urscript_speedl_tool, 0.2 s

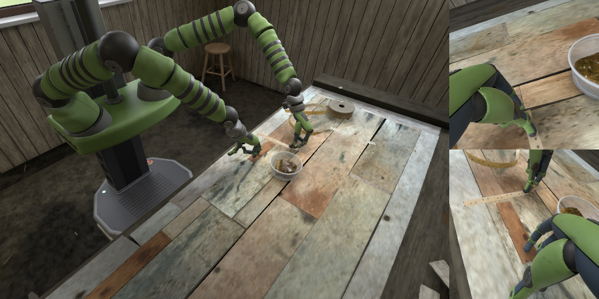R 73 725 790, -17 96 20, 98 16 6, 60, tips 15 -12 143, 15 92 143, 6 33 81. L 302 736 858, -25 96 -14, -80 -12 58, 0, tips 16 -33 147, 15 -48 140, 7 -36 72. Camera 754, 0 66 75, 100 0 0

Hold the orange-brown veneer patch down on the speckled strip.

speedl(in_tool([0.002, -0.002, 0.000, 0.00, 0.00, 0.00]), a=5) # right
rq_move(123) # right
set_thumb([0.000, 0.000, 0.000]) # right
set_index([-0.004, 0.001, 0.005]) # right
set_middle([0.000, 0.000, 0.000]) # right
speedl(in_tool([0.000, 0.000, 0.000, 0.00, 0.00, 0.00]), a=5) # left
rq_move(255) # left
set_thumb([0.005, -0.005, -0.002]) # left
set_index([0.001, 0.009, -0.005]) # left
set_middle([-0.001, -0.001, -0.005]) # left
